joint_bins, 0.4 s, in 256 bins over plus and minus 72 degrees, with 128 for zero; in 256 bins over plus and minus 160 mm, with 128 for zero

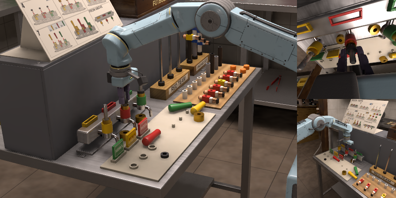R joints 0 63 2 51 -24 78 -20, 751 7 124, 0 -1 -100, -1 -100 1, 23. Torso joints 575. Base. Camera 8 1260 741, 42 -82 -39, -89 -44 -4

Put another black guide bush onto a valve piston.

128 129 128 128 128 126 129 62 128 128 128 128
